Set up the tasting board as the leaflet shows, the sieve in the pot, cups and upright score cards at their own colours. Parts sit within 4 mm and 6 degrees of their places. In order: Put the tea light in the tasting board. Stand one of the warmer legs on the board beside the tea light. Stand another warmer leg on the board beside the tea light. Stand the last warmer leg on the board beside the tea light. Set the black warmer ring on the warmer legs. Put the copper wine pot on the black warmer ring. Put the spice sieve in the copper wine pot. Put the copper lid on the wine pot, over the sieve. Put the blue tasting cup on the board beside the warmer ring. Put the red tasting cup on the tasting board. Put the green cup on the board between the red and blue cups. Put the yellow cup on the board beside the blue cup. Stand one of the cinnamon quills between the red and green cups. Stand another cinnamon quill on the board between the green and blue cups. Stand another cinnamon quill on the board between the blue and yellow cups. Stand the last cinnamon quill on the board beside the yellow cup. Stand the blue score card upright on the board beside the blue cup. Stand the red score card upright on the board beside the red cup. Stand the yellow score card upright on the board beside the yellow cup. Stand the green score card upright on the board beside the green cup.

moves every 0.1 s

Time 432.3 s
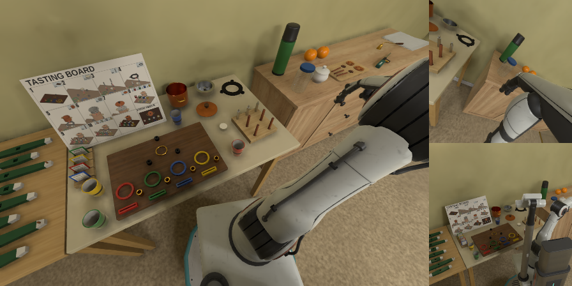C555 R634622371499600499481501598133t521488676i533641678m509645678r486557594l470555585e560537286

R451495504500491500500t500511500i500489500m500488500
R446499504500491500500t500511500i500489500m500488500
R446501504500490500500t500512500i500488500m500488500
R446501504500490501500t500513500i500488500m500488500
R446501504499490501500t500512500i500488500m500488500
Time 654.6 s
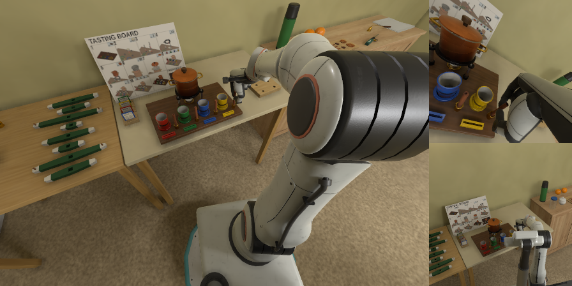C555 R521637403499600505480495598000t524551655i526579657m509564589r486560580l469559573e531531275

R501505499
R501505500
R500505500
R500505499
R500504499
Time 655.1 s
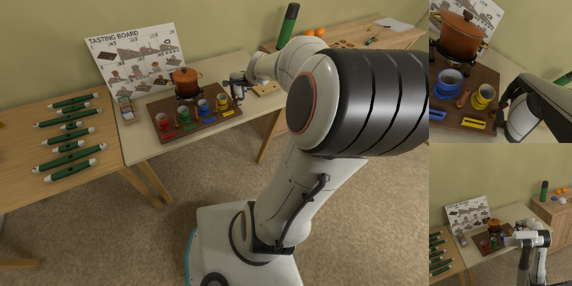C555 R521640403499600505480495598000t524551654i526579656m509564589r486560580l469559573e531531276

hold
R500499499
hold
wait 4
Rt501505498r499501499
Rt501502499i501497499r500501500
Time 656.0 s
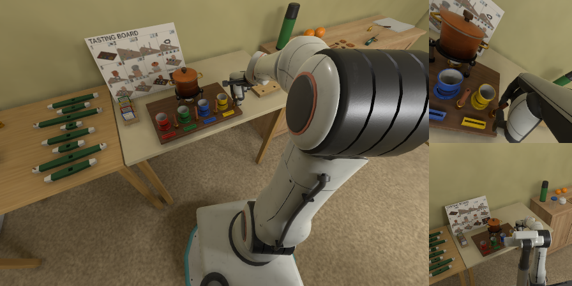C555 R521640403499600505480495598000t524551654i526579656m509564589r486561580l469559573e531531276

Rt500499500i500500501r500499500
Ri500501500r500499500
Rt500499500i500502500
Rt500498500i500502499
Rt500497500i499503500
Rt500494500i499507500m500498507r500498503l500498505
Rt500497500m500499508r500498509
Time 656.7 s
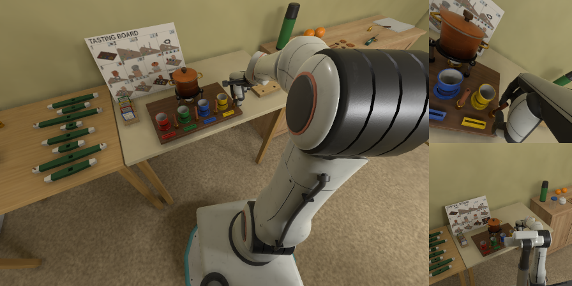C555 R521640403499600505480495598007t524546655i525584657m509564591r486559581l469558574e531531276

Rm499500508r500500507l501497505
Rm499500508r500499504l501499506
Rm500499507r500500503l501499506
Rm500499505r500500503l500501504
R501495500r500500503l500500502
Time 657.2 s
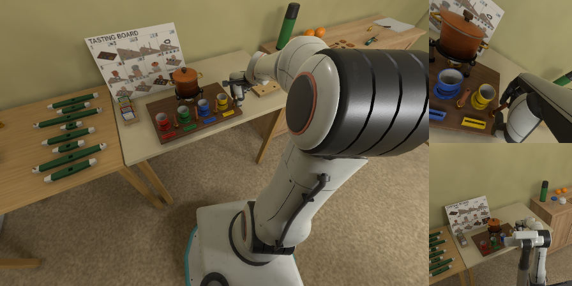C555 R521640403499600505480495598009t524545655i525588657m509562603r486557590l470556583e531531276

R501488500m500500502r500500503
R500482499
R500480499r500500502
R500483499
R501489499
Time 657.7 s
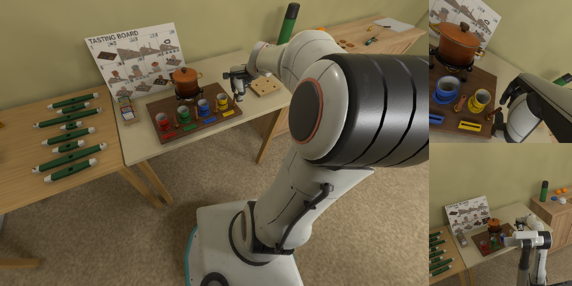C555 R521632404499600505481494598009t524545655i525588657m509562605r486557594l469556584e530531273

R500494499
R500496500
hold
hold
hold
Rt500499502i499503503
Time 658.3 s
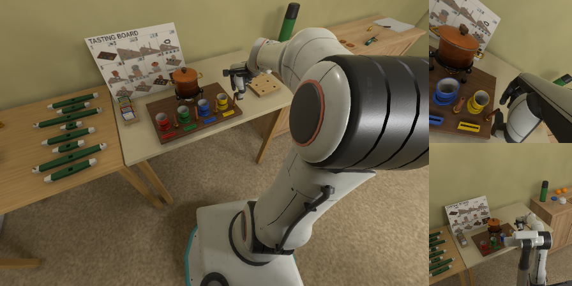C555 R521630404499600505480495598009t524545655i525588657m509562605r486557594l469556584e530531272

Rt500489512i497516515
Rt500470521i496538521
Rt500455518i497550513
Rt500459508i500533503
Rt497473500i501513499
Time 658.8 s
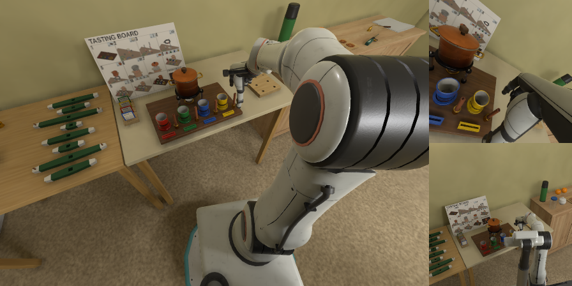C555 R521630404499600505480495598087t524493677i521642678m509562605r486557594l469556584e530531272

Ri501507498
Rt498494499
Ri500504499
hold
Rt500499500
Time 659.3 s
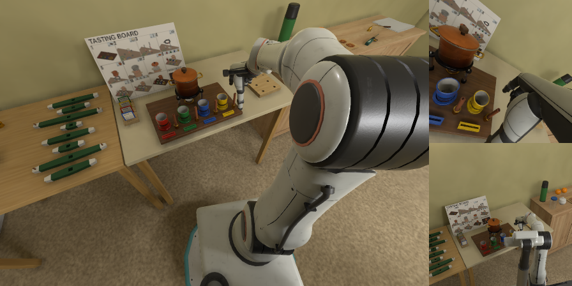C555 R521630404499600505480495598099t521485675i522649676m509562605r486557594l469556584e530531272

hold
hold
hold
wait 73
R500489499t500501501i500494502
R499477499t500506502i500487502
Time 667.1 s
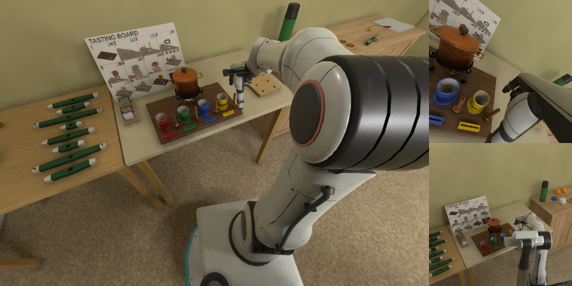C555 R521629403499600505481495598098t521485675i522647677m509562605r486557594l469556584e530531272

R495465499t500512501i500484501
R489457498t500512501i500489500
R479456496t500510500i500490500
R469460494500499500500t500510500i500488500
R460470493500498500500t500511500i500489500
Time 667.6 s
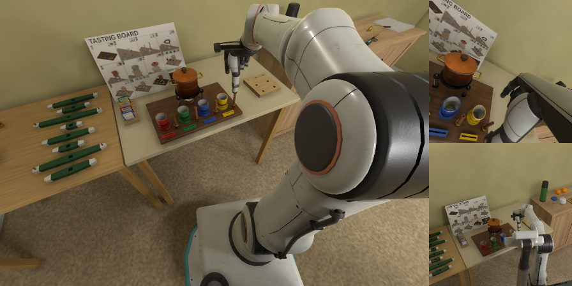C555 R512608402499600506480494598070t521502677i522624678m509562605r486557594l469556584e530530265

R454478493500498500500t500510500i500489500
R450487492501498501500t500510500i500488500
R450493491501498501500t500510500i500489500
R449496491501497501500t500509500i500488500
R448496492t500510500i500488500
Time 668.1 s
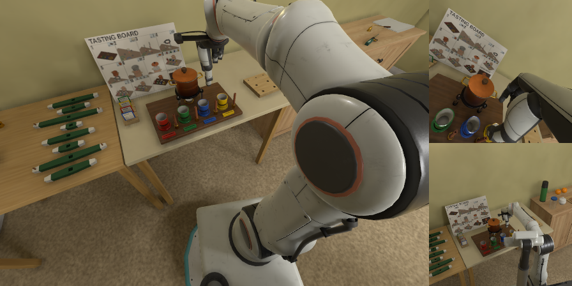C555 R485600398499600507477493597044t521518677i522605678m509562605r486557594l469556584e529530264

R449497492501498501500t500510500i500487500
R449497492501497501500t500511500i500487500
R449496491t500512500i501487500
R448497491501498501500t500512500i500493500
R449497491501498501500t500512500i500495500
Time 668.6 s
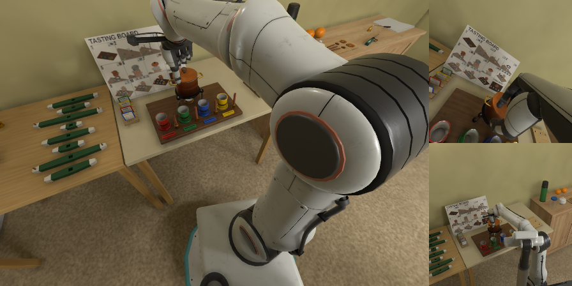C555 R456599394499600509473491596016t522536677i522586679m509562605r486557594l469556584e525531270

R450497491501497502500t500513500
R450496492t500502499i500496499
R449496492501498501500t500505498i501493498m500500497r500500497l501500498
R449499491501498501500t500501500i500500499m499500500r499500500l501500501
R450503491501497501500t500505499i500499499m499500500r499500500l501500500
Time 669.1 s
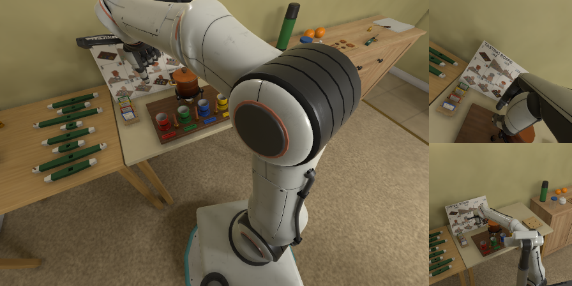C555 R427598390498599510470489595002t522547676i523579677m509562604r486557592l470556583e515533278

R452509492t500507499i500496499m500500497r500500497l500501498
R454516493501498502500t500509498i501493498l501500496
R458525493502498502500m501500495r500500496l501501496
R464533494t500496501i499508502m500500503r500500503l500500503
R473542495501499501500t500495502m500499505r500500503l500500503
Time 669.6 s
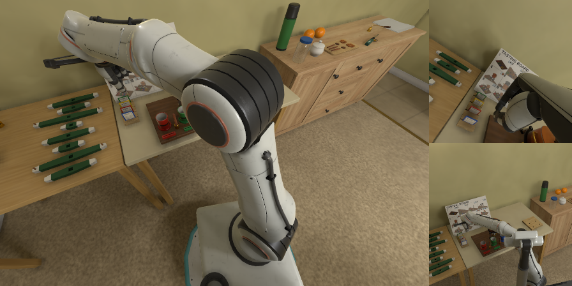C555 R402609386497599512467488594000t522554675i524576676m509562601r486557590l470556581e501538285

R482546497m500500503r500500503
R491543498m500500501r500500502l500499502
R496536498500499501500
R500525499
R502516500
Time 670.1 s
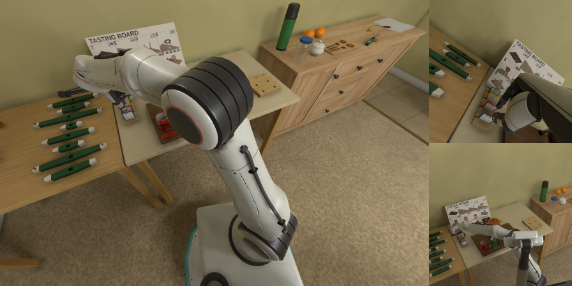C555 R396630385497599512465488593001t522550677i523583678m509562605r486557594l469555585e495542288

R502508500
R502503499
hold
hold
R501499500
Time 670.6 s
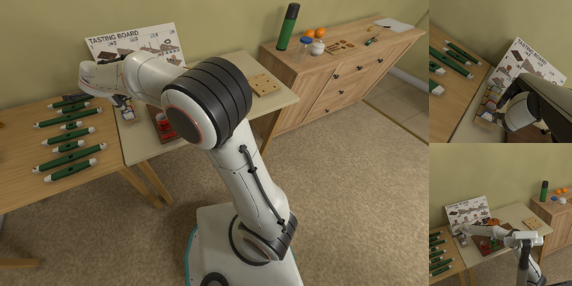C555 R397633385496599512465487593001t522550677i523583678m509562605r486557594l469555585e495542289

hold
R501500499
R501508499501500501500
R501516500
R501517500
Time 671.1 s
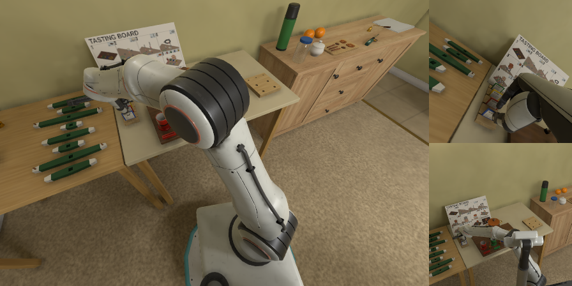C555 R396638385496599513466487593001t522550677i523583678m509562605r486557594l469555585e494543289

R501511500
R502506499
R502502499
R501500499
hold
Rt500503500i500498500
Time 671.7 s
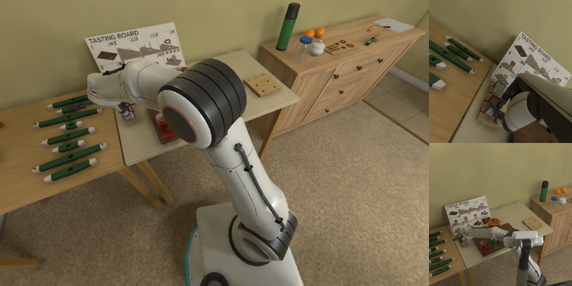C555 R397641385496599513466486593001t522550677i523583678m509562605r486557594l469555585e493544290

Rt500506500i500496500
hold
Rt499505500i500496500
Rt499505500i500496500
Rt500500499i501496500
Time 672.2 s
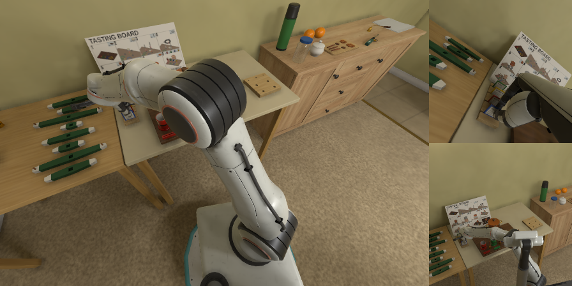C555 R397641385496599513466486593000t521556677i523578678m509562605r486557594l469555585e493544290

Rt500503499i500497499r500500499l501500499
Rt501510497i501492497m500500497r500500497l501501497
Rt501517495i502487495m500499495r500500496l501501496
Rt502517494i503485494r500500496l501501496
Ri503484494m500500495r500500496l501501496
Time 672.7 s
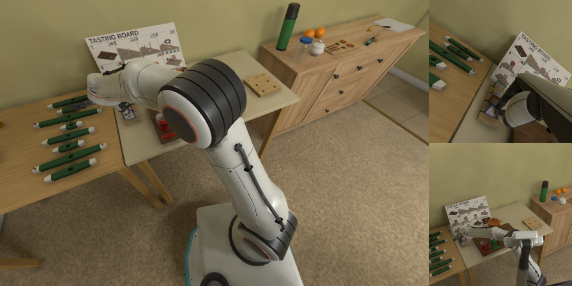C555 R397641385496599513466487593000t521558676i523577678m509561600r486557589l470556580e493544290

Rm500500495r500500496l501501497
Rm500500496r500501496l500501497
Rm500500496r500501496l500501497
Rm500500496r500501496l500501497
R501497500m500500496r499501496l500501497
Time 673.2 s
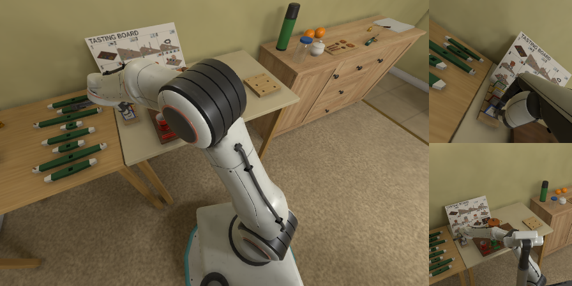C555 R397641385496599513466487593000t522558676i524577678m509562593r486558583l470558575e493544290

R501489499m500501496r499501497l500501497
R502479499
R505466499m500502498r500502498
R512460498500499499500
R528467497501499498500
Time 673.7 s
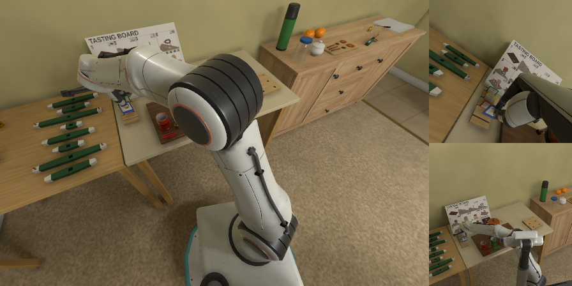C555 R399628385496599513465486593000t522558676i524577678m509564589r486560580l469559572e498540287

R543480496
R551486496501500498500
R552487496501500497500
R553488496500500497500
R553489496500500496500
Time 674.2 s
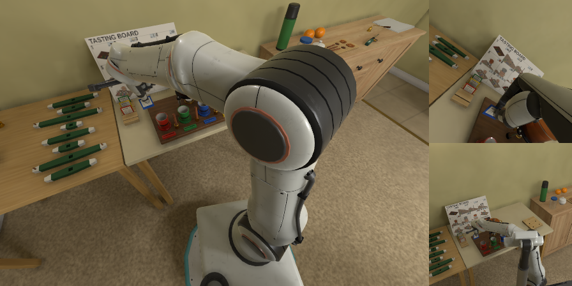C555 R428619383499599516464485592000t522558676i524577678m509564589r486560580l469559572e515533276

R552489496500500496500
R551489496501500496500
R552488496
R553488496500500497500
R553488496500500496500
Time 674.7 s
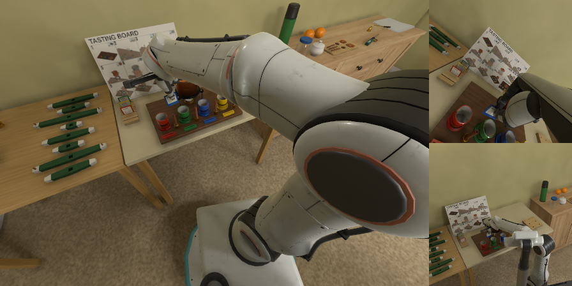C555 R456612381504598518463485591000t522558676i524577678m509564589r486560580l469559572e530530262

R552489496500500496500
R551489496501500496500
R551490497501500496500
R552497497500500496500
R548509497500500497500
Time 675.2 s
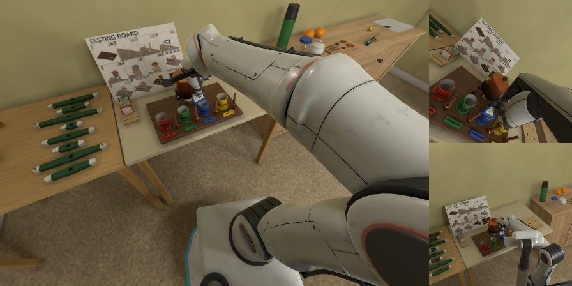C555 R481608380508598520461485591000t522558676i524577678m509564589r486560580l469559572e537532247

R534527498
R518541499500500498500
R507545499
R502538499
R500526500
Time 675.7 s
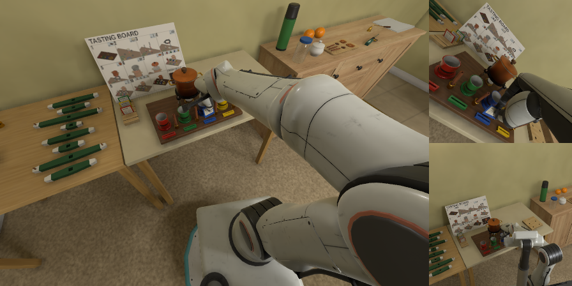C555 R491629379511598519461486591000t522558676i524577678m509564589r486560580l469559572e536532247

R500516500
R501507499
R501503499
hold
R500500500
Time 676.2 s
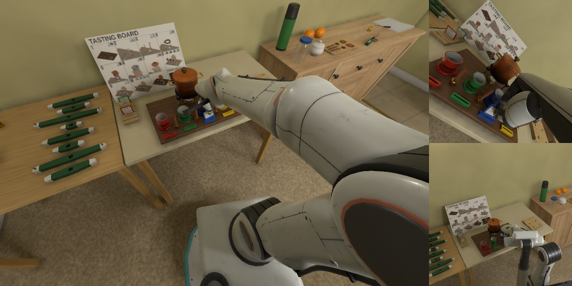C555 R491632379511597520461486591000t522558676i524577678m509564589r486560580l469559572e535531249

hold
Rt503515495r499501499
hold
hold
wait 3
R501500500
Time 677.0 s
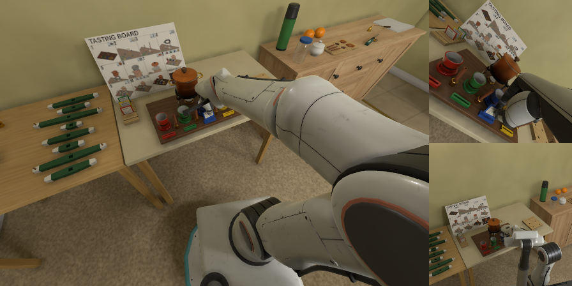C555 R490632379511597520461486591000t522558676i524577678m509564589r485561579l469559572e535531249

R502500500500501500500
R502500500500502500500
R501501499
hold
R501502500
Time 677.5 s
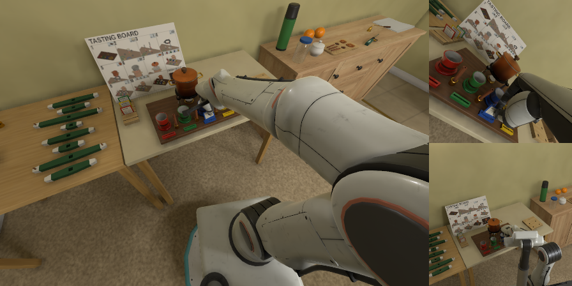C555 R491633378511597520462486591000t522558676i524577678m509564589r485561579l469559572e535531250

R501502500
R501502500
hold
hold
R500499499
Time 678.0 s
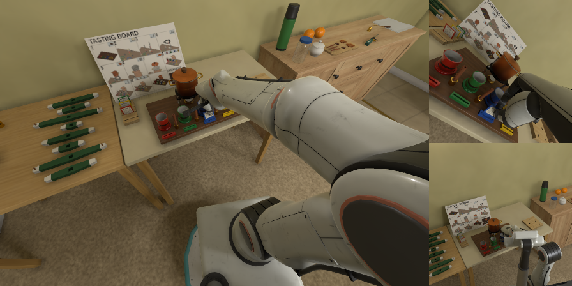C555 R491633379511597520462486591000t522558676i524577678m509564589r485561579l469559572e535531250

hold
R501500500
hold
hold
hold
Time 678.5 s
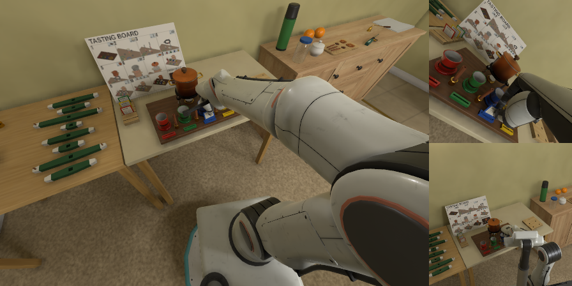C555 R491633379511597520462486591000t522558676i524577678m509564589r485561579l469559572e535531250

R500498499
R500497499
R500497500
R500498500499500500500
hold
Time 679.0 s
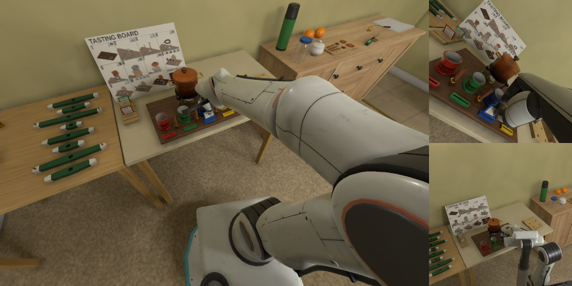C555 R491632378511598519462486592000t522558676i524577678m509564589r485561579l469559572e535531249

hold
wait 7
R501500500
R501501500500501501500
R501502500
R500502500500500500500
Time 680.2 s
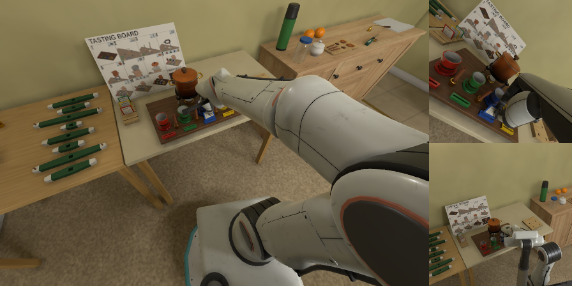C555 R491633378510598519463486592000t522558676i524577678m509564589r485561579l469559572e535531250

R500502500
R501502500
hold
R500500500
hold
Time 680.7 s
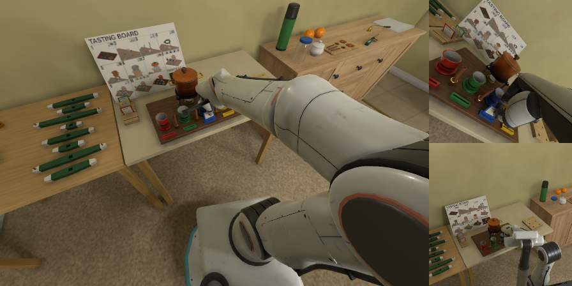C555 R491633379511598519463486592000t522558676i524577678m509564589r485561579l469559572e535531250

hold
R501500499
hold
hold
hold
R500498500
